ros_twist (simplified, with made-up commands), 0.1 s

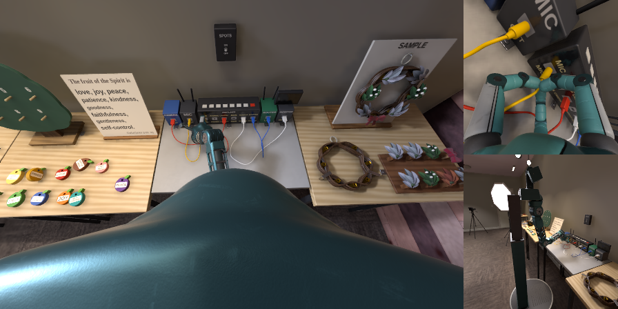R 579 151 48, 84 5 -54, 32 -85 42, 0, tips 0 -10 136, 5 3 130, -8 4 136. Base. Head 1 64. Camera 88 1 717, 44 1 -90, 2 -100 0

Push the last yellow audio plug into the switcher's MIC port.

twist: {linear: {x: 0.031, y: 0.001, z: 0.004}, angular: {x: 0.00, y: 0.00, z: 0.00}}
gripper: {position: 0.000}
thumb: {thumb_x: 0.000, thumb_y: 0.011, thumb_z: -0.006}
index: {index_x: -0.015, index_y: -0.011, index_z: -0.008}
middle: {middle_x: 0.015, middle_y: -0.005, middle_z: -0.016}
cmd_vel: {linear: {x: 0.000, y: 0.000}, angular: {z: 0.00}}
head: {pan: 0.00, tilt: 0.00}
